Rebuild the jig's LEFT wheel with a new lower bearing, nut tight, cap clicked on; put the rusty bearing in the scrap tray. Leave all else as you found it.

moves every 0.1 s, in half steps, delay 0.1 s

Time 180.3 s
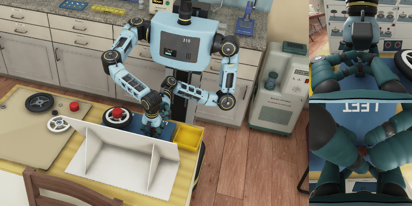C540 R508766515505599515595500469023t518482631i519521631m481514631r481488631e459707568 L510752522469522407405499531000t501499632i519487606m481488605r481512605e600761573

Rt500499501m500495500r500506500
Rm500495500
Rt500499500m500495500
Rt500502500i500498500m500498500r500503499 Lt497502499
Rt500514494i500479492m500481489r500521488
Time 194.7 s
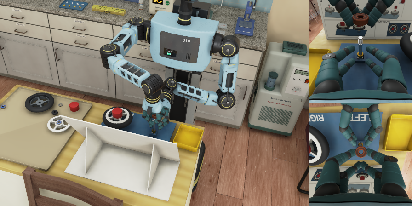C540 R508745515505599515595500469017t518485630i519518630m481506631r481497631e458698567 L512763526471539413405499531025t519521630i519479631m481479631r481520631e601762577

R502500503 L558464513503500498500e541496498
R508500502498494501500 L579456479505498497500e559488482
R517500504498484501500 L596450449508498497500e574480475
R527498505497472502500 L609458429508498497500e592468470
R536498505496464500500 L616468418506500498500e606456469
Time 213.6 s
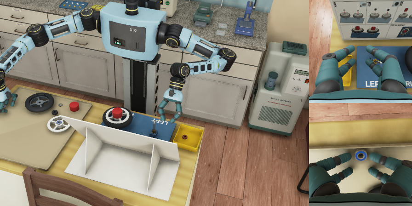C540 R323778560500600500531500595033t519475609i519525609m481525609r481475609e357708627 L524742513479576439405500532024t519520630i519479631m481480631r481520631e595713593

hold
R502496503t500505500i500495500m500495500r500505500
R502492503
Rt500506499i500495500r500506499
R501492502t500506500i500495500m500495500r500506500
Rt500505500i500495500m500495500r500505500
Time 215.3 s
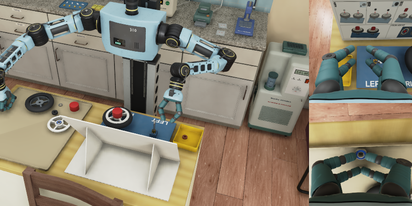C540 R323777560500600500531500595013t519486609i519516608m481507608r481494609e357707627 L524742513479576439405500532024t519520630i519479631m481480631r481520631e595713593

R501498502i500495498m500496497r500504497
R501488502
R501476502t500504498i500494497m500496497r500504497
R501452502i500493496m500495497r500505497
R502430503t500504497r500505496
R502416503
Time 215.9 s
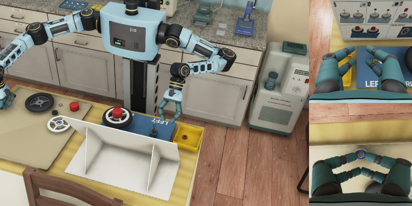C540 R323773560500600500531500595013t519486609i519516609m481506608r481495608e357706628 L524742513479576439405500532024t519520630i519479631m481480631r481520631e595713593

R502412503
R501426502
R499444503
R501466502
R501482502
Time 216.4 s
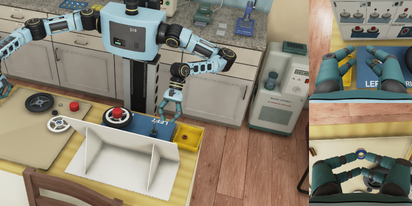C540 R323758560500600500531500595013t519486609i519516609m481506608r481495608e355701630 L524742513479576439405500532024t519520630i519479631m481480631r481520631e595713593

hold
hold
hold
hold
Rt500504498i500492495 B500506500
B500517500
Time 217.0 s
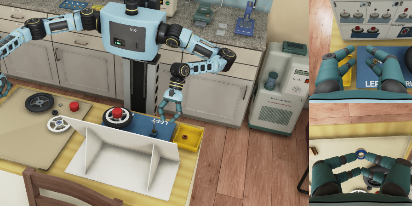C540 R323757560500600500531500595013t519486609i519516609m481506608r481495608e355700630 L524742513479576439405500532024t519520630i519479631m481480631r481520631e595713593

B500530500
B500541500
B500551500
B500558500
B500562500
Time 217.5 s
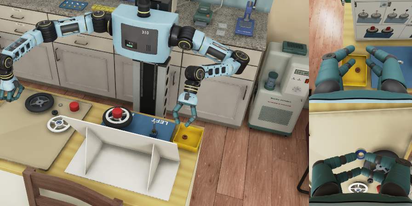C540 R342757554500600500531500595013t519486609i519516609m481506608r481495608e371700624 L543742507479576439405500531024t519520630i519479631m481480631r481520631e611714588

B500564500
B500564500
B500561500
B500555500
B500547500
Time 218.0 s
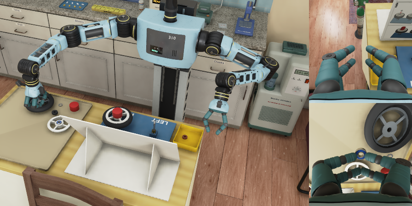C540 R374757543500600500531500595013t519486609i519516609m481506608r481495608e403700614 L575742496479576439405500532024t519520630i519479631m481480631r481520631e643713578

B500538500
B500527500
B500515500
hold
hold
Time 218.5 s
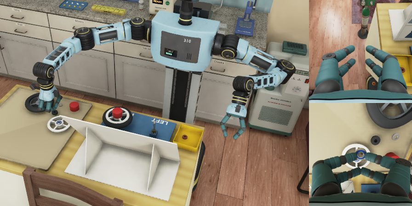C540 R389757539500600500531500595013t519486609i519516609m481506608r481495608e420700609 L590742492479576439405499532024t519520630i519479631m481480631r481520631e660713572

hold
hold
hold
hold
hold
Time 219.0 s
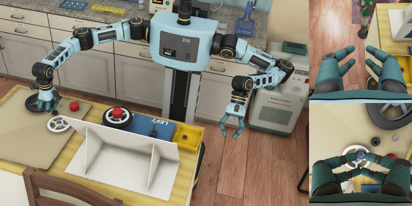C540 R388757539500600500531500595013t519486609i519516609m481506608r481495608e420700609 L589742492479576439405500532024t519520630i519479631m481480631r481520631e660713572

hold
R502488503
R510476501
R531460497
R556450491
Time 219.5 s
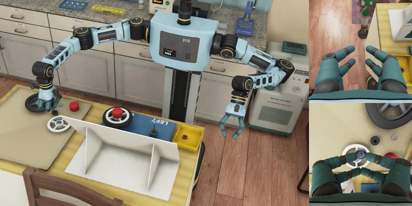C540 R389755539500600500531500595013t519486609i519516609m481506608r481495608e420700609 L589742492479576439405500532024t519520630i519479631m481480631r481520631e660713572

R589452487
R613460483
R630472482
R640482478
R644490478
